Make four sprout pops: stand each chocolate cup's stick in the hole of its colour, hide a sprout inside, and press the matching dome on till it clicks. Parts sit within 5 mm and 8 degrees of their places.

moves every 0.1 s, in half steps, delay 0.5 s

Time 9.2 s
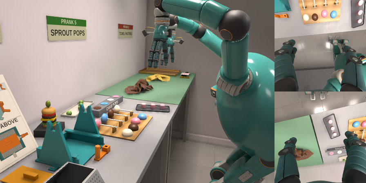C515 R548544579500600499453499412126t500425646i512574647m488574647e602499629 L527533486500600500546500589126t500575645i512426647m488426647e579497436

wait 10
B501501503
B504503511
B507505522
B511508533
B514511544
B517513553
B520515560
B522517568
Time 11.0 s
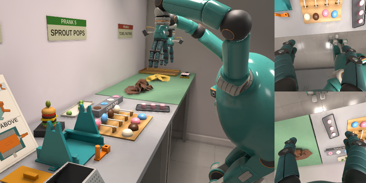C515 R544544574500600499457499410126t500425646i512574647m488574647e597499627 L527532480500600500543500591126t500575645i512426647m488426647e580497434

B523519573
B524520577
B525520579
B525520579
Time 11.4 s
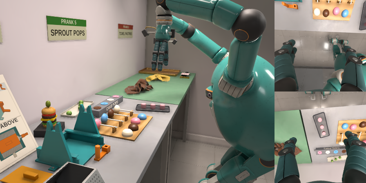C515 R531544557500600499470499404126t500425646i512574647m488574647e574499616 L528532462500600500529500596126t500575645i512426647m488426647e587497422

B525520579
B524520577
B523519572
B521517566
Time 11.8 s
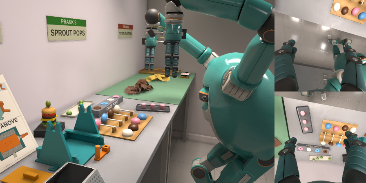C515 R514544522500600499496499400126t500425646i512574647m488574647e545499594 L536533429500600500504500600126t500575645i512426647m488426647e601497408

B519515559
B516512550
B513510541
B510508531
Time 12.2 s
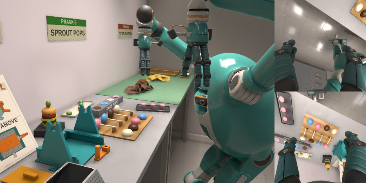C515 R508544489500600500518500402126t500425646i512574647m488574647e521499565 L549533403500600500481500598126t500575645i512426647m488426647e618497397

B507505521
B503502510
hold
hold
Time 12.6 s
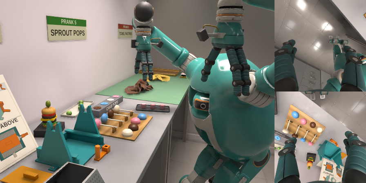C515 R507544467501600500532500405126t500425646i512574647m488574647e509499542 L561533388500600500468500595126t500575645i512426647m488426647e631497392

hold
hold
hold
E489500
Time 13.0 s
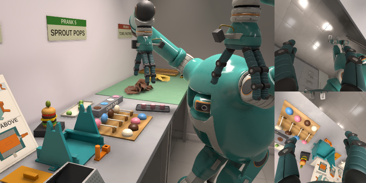C515 R508544463500600500535500406126t500425646i512574647m488574647e506499536 L563533386500600500465500594126t500575645i512426647m488426647e635497391

E466499
E435498
E403498
E376497
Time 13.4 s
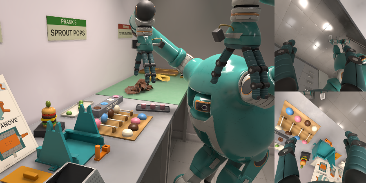C515 R508544463500600500535499406126t500425646i512574647m488574647e506499537 L563533386500600500465500594126t500575645i512426647m488426647e634497391

E356497
E346496
E345496
E354496
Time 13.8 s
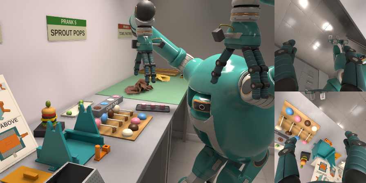C515 R508544463500600499535499406126t500425646i512574647m488574647e506499537 L563533386500600500465500594126t500575645i512426647m488426647e634497391

E374497
E402498
E436499
hold
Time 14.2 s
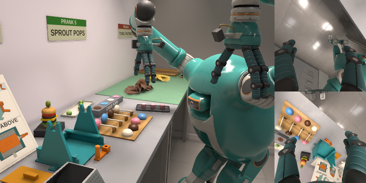C515 R508544463500600499535499406126t500425646i512574647m488574647e506499537 L563533386500600500465500594126t500575645i512426647m488426647e634497391

hold
hold
hold
hold
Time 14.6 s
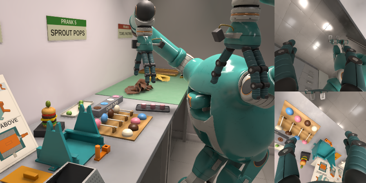C515 R508544464500600499535499406126t500425646i512574647m488574647e506499537 L563533386500600500465500594126t500575645i512426647m488426647e634497391

hold
Rt500501500i500499500m500499500
Rt500509500i500491500m500491500
R498502500500504500500t500512500i500488500m500488500
R496504501500510500500t500511499i500489499m500489499
R495506503502516500500t500508499i500490499m500490499
R493510504502524500500t500506500i500489500m500489500
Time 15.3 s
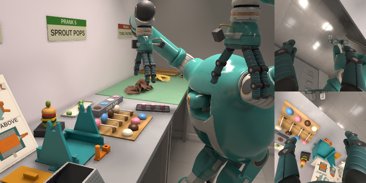C515 R508544463500600499535499406126t500425646i512573647m488573647e506499537 L563533386500600500465500594126t500575645i512426647m488426647e634497391

R489514505502532501500t500506500i500488500m500488500
R487516505504536501500t500506500i500488499m500488499
R487516505504538499500t500507500i500488494m500488494
R487516505504540499500t500508500i500487488m500487488e502496501
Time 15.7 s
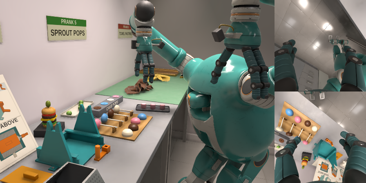C515 R507544464501600500528500404102t500439645i512559647m488559647e506500537 L563533386500600500465500594126t500575645i512426647m488426647e634497391

R485516506504540499500t500509499i500487486m500487486
R485516508502538501500t500509495i500489490m500489490
R485518508502538501500t500509491i500490495m500490495
R487516505504540501500t500510489i500491499m500491499
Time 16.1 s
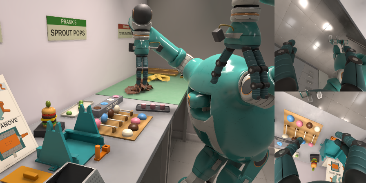C515 R505548465501600503503503400079t500447646i512543645m488543645e506500537 L563533386500600500465500594126t500575645i512426647m488426647e634497391

R487516505504540499500t500512489i500495500m500495500
R487516505504538499500t500510493i500495500m500495500
R485516508504538499500t500507496i500496500m500496500e503496503
R487516505504540501500t500505499e502498501
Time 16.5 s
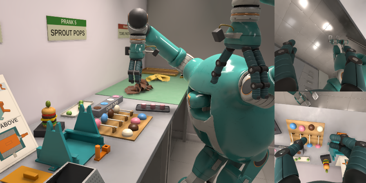C515 R501552467502600505470505405049t500460639i512526631m488526631e506500538 L563533386500600500465500594126t500575645i512426647m488426647e635497391

R487516505502540501500t500505500e498502500
R485518506502538500500t500504499i500499499m500499499e499500504
R485516508504538499500t500507497i500495498m500495498e499502502
R485516508504540501500t500501500i500499500m500499500e499502502
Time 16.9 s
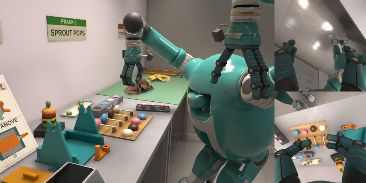C515 R499555468504600507447508416032t500472630i512521631m488521631e505500537 L563533386500600500465500594126t500575645i512426647m488426647e634497391

R487518505504538501500t500505499i500496499m500496499
R487516505502538501500t500501502i500502501m500502501
R485516506504540499500t500501501
R485516508504540499500
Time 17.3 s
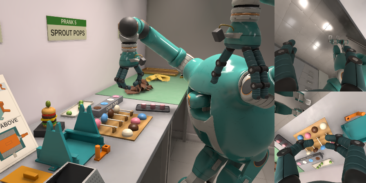C515 R496558469506599508424510435024t500477628i512518630m488518630e505501538 L563532386500600500465500594126t500575645i512426647m488426647e635497391

R487516505504538499500
R487516505502538501500
R487516505502538501500e500498502
R485516508504538501500e500500500
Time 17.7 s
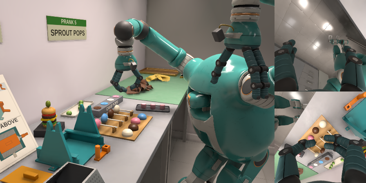C515 R493562470509599509409511461020t500480629i512518630m488518630e504502538 L563533386500600500465500594126t500575645i512426647m488426647e634497391

R485516508504538499500e498502500
R485518506504540499500
R487516505502540501500
R487518507504538501500
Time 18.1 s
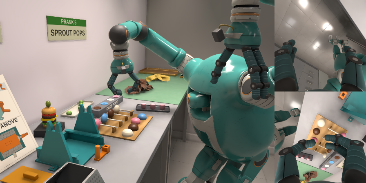C515 R490566472511599508401512489021t500480629i512519631m488519631e504502538 L563533386500600500465500594126t500575645i512426647m488426647e634497391

R485516508504538499500
R485516506504538499500
R487516507502538501500e498500500
R487516507502540501500e501496506
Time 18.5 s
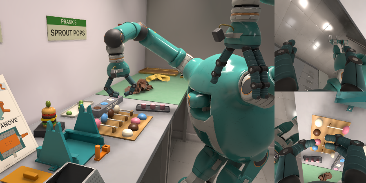C515 R487569473514599508403512519021t500480629i512519631m488519631e503503538 L563533386500600500465500594126t500575645i512426647m488426647e635497391

R487516507504540501500
R485516506504538499500
R485518506504538499500
R485518508504540501500
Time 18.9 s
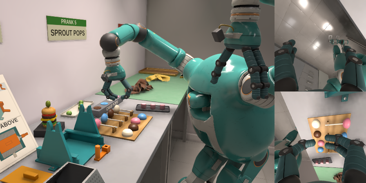C515 R484573474516599506412511546021t500480629i512519631m488519631e502504539 L563533386500600500465500594126t500575645i512426647m488426647e634497391

R487516507502540501500
R487514505502538500500e492510510
R487516507504538499500e490514509
R485518508504540501500
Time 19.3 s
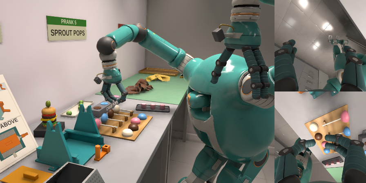C515 R481577476518598504429510570021t500480629i512519631m488519631e502505540 L563533386500600500465500594126t500575645i512426647m488426647e635497391

R485516506504538501500
R487516505504538499500
R487516505502538500500
R487516507502540501500
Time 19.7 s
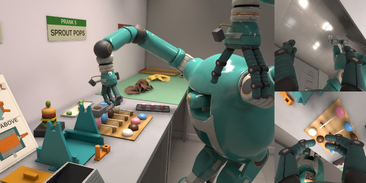C515 R478580477518598501453508588021t500480629i512519631m488519631e500507541 L563532386500600500465500594126t500575645i512426647m488426647e635497391

R487516507504540501500
R485516508504538499500e501498498
R483518508504538499500
R483520508502538501500
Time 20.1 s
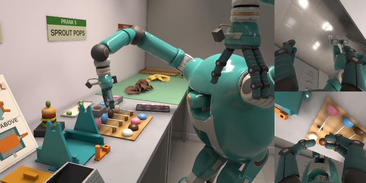C515 R474584479518598498484505599021t500480629i512519631m488519631e499508542 L563533386500600500465500594126t500575645i512426647m488426647e635497391

R483522508502534501500
R483522508502528500500
R485518506502520500500
R491512504502512500500
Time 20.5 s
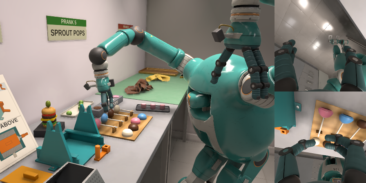C515 R471588480518598496513502599021t500480629i512519631m488519631e499508543 L563533386500600500465500594126t500575645i512426647m488426647e634497391

R495506503
hold
R500500500
hold
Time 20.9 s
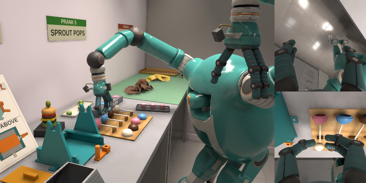C515 R468592482517598494531500595021t500480629i512519631m488519631e498510543 L563533386500600500465500594126t500575645i512426647m488426647e635497391

hold
R501506498
R503514497
R507532494
R511548493500502502500t500505500i500496500m500496500
R511552493i500495500m500495500
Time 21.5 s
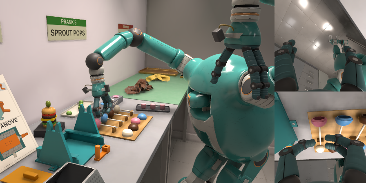C515 R468593482517598494532500595021t500480629i512519631m488519631e498510543 L563533386500600500465500594126t500575645i512426647m488426647e635497391

R507544496t500505500i500495500m500495500e496514491
R504528499t500503500i500495500m500495500e498508492
R502514500t500503500i500495500m500495500e499504496
R500506500t500503500i500495500m500495500e500502498
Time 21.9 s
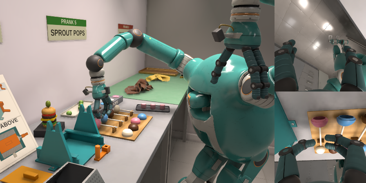C515 R469597481517598494533500595021t500480629i512519631m488519631e497513542 L563533386500600500465500594126t500575645i512426647m488426647e635497391

Rt500503500i500495500m500495500
Rt500504500i500495500m500495500
Rt500504500i500495500m500498500
Rt500501499i500499499m500499499
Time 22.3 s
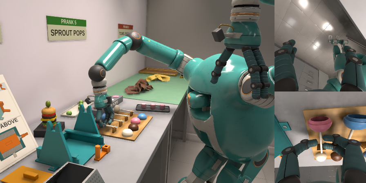C515 R470606480516599495533500594008t500486630i512512631m488512631e497515540 L563533386500600500465500594126t500575645i512426647m488426647e634497391

Rt500502497i500498497m500497497
Rt500503496i500497497m500496497
R500498500
R500494500t500504498i500497499m500495498
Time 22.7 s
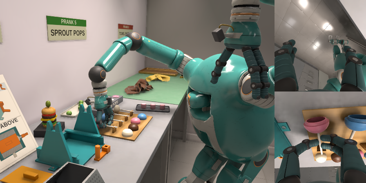C515 R470606481516599494533500594001t500489630i512507632m488508631e497515540 L563533386500600500465500594126t500575645i512426647m488426647e635497391

R500486498
R500478500
R500468502498498500500i500496498
R503462503495498503500
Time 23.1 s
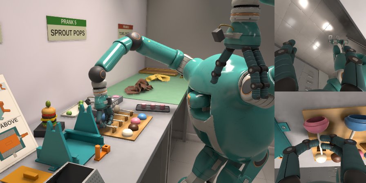C515 R470606481516599495533500594001t500489628i512507630m488508630e497515540 L563533386500600500465500594126t500575645i512426647m488426647e634497391

R504458507490496509500
R507458513484494512500
R508456517477490516500
R509456521472488521500e522456579
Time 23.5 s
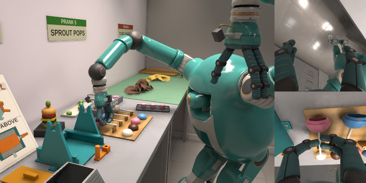C515 R470600481515599494532501595000t500489629i512507631m488507630e497513542 L563533386500600500465500594126t500575645i512426647m488426647e635497391

R511456522470488523500e526462584
R511456522470490521500e527472588
R511456522470488521500
R511456522470488521500
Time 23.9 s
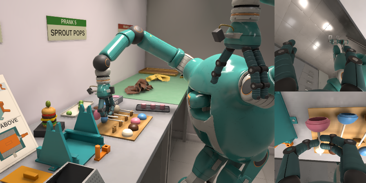C515 R471592483508598483528514595000t500489629i512507631m488507630e500505553 L563533386500600500465500594126t500575645i512426647m488426647e635497391

R511458522470488521500e524510593
R511458520470488521500e518530596
R511460522470488523500e518544596
R510462524470488523500e522552594
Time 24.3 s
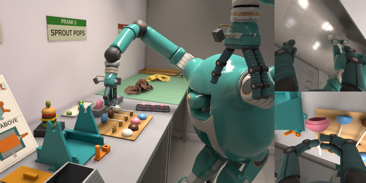C515 R473582487493592462515539591000t500489629i512507631m488507630e506499571 L563532386500600500465500594126t500575645i512426647m488426647e635497391

R513472530470488521500e529552588
R516482533473490518500
R518490533479492515500
R515498529484494512500
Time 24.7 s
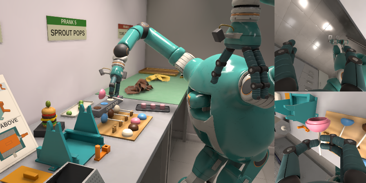C515 R475573491483579441499559580000t500489629i512507631m488507630e510504592 L563533386500600500465500594126t500575645i512426647m488426647e635497391

R509502521489496507500
R505502511495498503500t500504499i500495497
hold
hold
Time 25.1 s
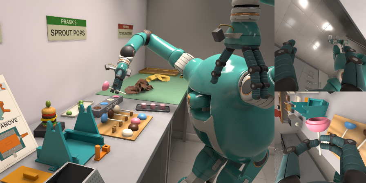C515 R478568497477563426483572567000t500489629i512507631m488506630e517514608 L563532386500600500465500594126t500575645i512426647m488426647e634497391

hold
R498498500500500502500
R498496499497498505500
R495494497491494514500
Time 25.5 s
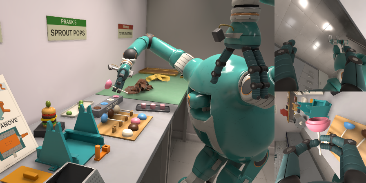C515 R480568500477559423480575563000t500490629i512507631m488507630e520517613 L563533386500600500465500594126t500575645i512426647m488426647e634497391

R493492496485488526500
R490488494482484539500
R487484495483480549500
R487486495487480552500
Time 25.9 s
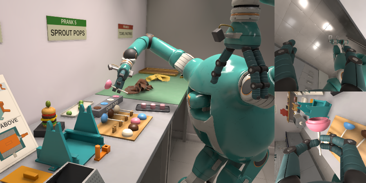C515 R480568500476558422478575562000t500490629i512507631m488507630e520517613 L563533386500600500465500594126t500575645i512426647m488426647e634497391

R488488494491482551500e496524507
R494492493495484542500e494534510
R496496499499490529500e496534511
R494496501499496521500
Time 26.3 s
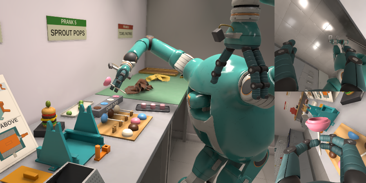C515 R477565499472541413451572550000t500490629i512507631m488507630e521520616 L563533386500600500465500594126t500575645i512426647m488426647e634497391

R498498499498496517500e498522509
R499496496498496517500
R498500499500496516500
R496494499498496517500
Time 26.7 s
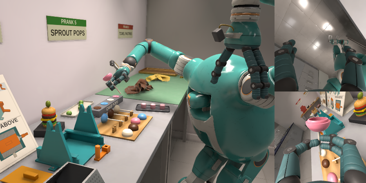C515 R475562498471529409426554541000t500490629i512507631m488507630e520526617 L563532386500600500465500594126t500575645i512426647m488426647e635496391

R496496499498496519500e497526507
R493494497498490537500
R489490496498486554500
R489488496502482563500
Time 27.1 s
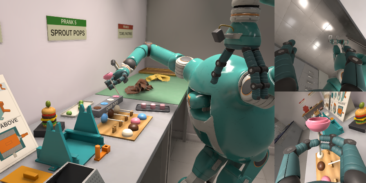C515 R475562498471525408418543538000t500490629i512507631m488507630e520530618 L563532386500600500465500594126t500575645i512426647m488426647e634497391

R489490496506480562500e493502496
R491490498511480563500
R494498501514482562500
R495498503516482562500
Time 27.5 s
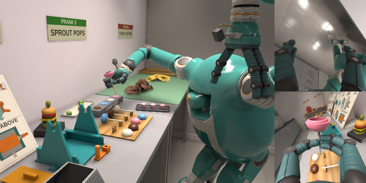C515 R473560497473516405406516530000t500490629i512507631m488507630e519536619 L563533386500600500465500594126t500575645i512426647m488426647e634497391

R497504505516480560500
R497504507518478560500
R497504507518480561500
R497504507518480561500
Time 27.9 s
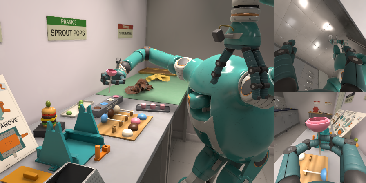C515 R472559497479513403405474517000t500490629i512507631m488507631e518536618 L563533386500600500465500594126t500575645i512426647m488426647e634497391

R499504504520478559500
R499504504520478559500
R499504506520476559500
R497504507522476559500
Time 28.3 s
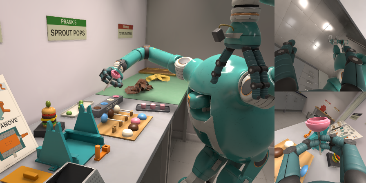C515 R471559498487519403425433497000t500490629i512507631m488507631e517534617 L563533386500600500465500594126t500575645i512426647m488426647e634497391

R497502505521476557500
R499502504521476557500
R499502504523476556500
R499502504523474556500
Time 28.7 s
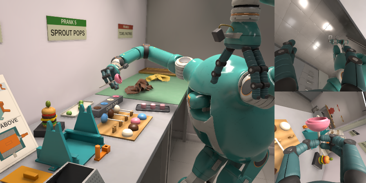C515 R471561499493529404463410476000t500490630i512506630m488506630e516533616 L563533386500600500465500594126t500575645i512426647m488426647e634497391

R499504504525474556500
R499504506525474556500
R502502508527472555500
R501504512529472553500
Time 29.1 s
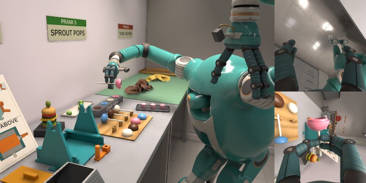C515 R471562500495542410509410457000t500490630i512506630m488506630e515531615 L563533386500600500465500594126t500575645i512426647m488426647e634497391

R500506518530472551500
R499508531534470548500
R499508541538470547500
R501510547539472546500
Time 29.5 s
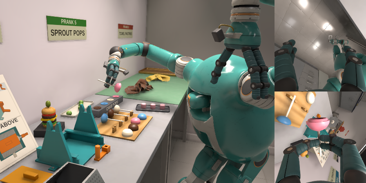C515 R471563502492557418552432448000t500490630i512506630m488506630e514529613 L563533386500600500465500594126t500575645i512426647m488426647e634497391

R501512547541472544500
R499512548544472541500
R499512548546470539500
R499514549545468535500
